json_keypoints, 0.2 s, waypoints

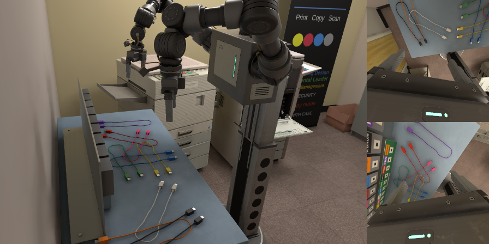R 480 -319 350, 6 -6 -100, -77 -64 0, 110. L 517 338 414, -4 5 -100, -41 -91 -2, 110. Base. Camera 823 1158 789, -36 -83 -43, -93 37 6
{"right": {"points": [473.4, -311.2, 469.1, 530.0, -277.2, 349.6, 430.4, -360.7, 349.4]}, "left": {"points": [522.6, 332.2, 533.8, 490.8, 278.5, 412.4, 544.1, 397.0, 415.6]}, "base": [0.0, 0.0, 0.000]}

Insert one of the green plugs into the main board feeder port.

{"right": {"points": [473.0, -310.9, 469.5, 529.6, -276.9, 350.0, 430.2, -360.8, 349.9]}, "left": {"points": [494.1, 331.3, 492.0, 460.7, 276.3, 371.7, 531.3, 385.5, 372.4]}, "base": [-0.1, 0.0, 0.000]}
